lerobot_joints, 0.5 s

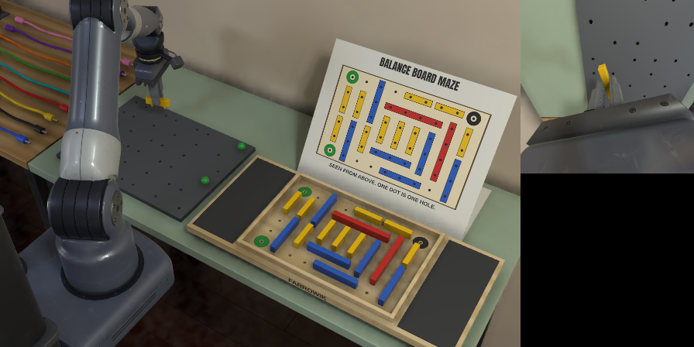R joints -29 52 66 0 62 101, 542 266 98, 0 0 -100, -95 -30 0, 11. Torso joints 525. Base. Camera -458 -754 1130, 60 42 -68, 56 -83 -2
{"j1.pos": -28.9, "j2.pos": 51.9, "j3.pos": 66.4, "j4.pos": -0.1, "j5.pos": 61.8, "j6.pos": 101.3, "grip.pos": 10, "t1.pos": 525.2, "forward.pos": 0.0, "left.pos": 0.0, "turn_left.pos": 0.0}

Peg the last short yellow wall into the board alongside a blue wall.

{"j1.pos": -18.6, "j2.pos": 41.6, "j3.pos": 86.2, "j4.pos": 0.0, "j5.pos": 52.8, "j6.pos": 74.0, "grip.pos": 0, "t1.pos": 525.2, "forward.pos": -0.2, "left.pos": -0.1, "turn_left.pos": 0.0}
